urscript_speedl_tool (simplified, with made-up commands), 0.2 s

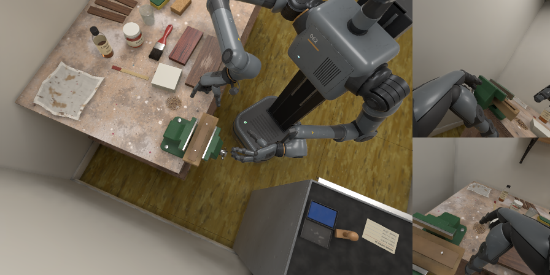R 31 801 392, -13 94 -30, -91 1 42, 63, tips 17 -8 123, 28 100 125, 6 44 75, -13 40 67. L 183 874 237, -79 28 54, 60 23 76, 96, tips 17 13 122, 29 -106 123, 6 -107 125, -18 -107 121. Camera 1853, 4 96 28, 100 -4 0

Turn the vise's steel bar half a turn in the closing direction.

right: speedl(in_tool([0.000, 0.000, 0.000, 0.00, 0.00, 0.00]), a=5)
right: rq_move(86)
right: set_thumb([0.000, 0.000, 0.000])
right: set_index([0.000, 0.000, 0.000])
right: set_middle([0.000, 0.000, 0.000])
right: set_ring([0.000, 0.000, 0.000])
left: speedl(in_tool([-0.076, 0.040, 0.035, 0.12, 0.31, -0.03]), a=5)
left: rq_move(0)
left: set_thumb([0.000, 0.000, 0.000])
left: set_index([0.000, 0.000, 0.000])
left: set_middle([0.000, 0.000, 0.000])
left: set_ring([0.000, 0.000, 0.000])
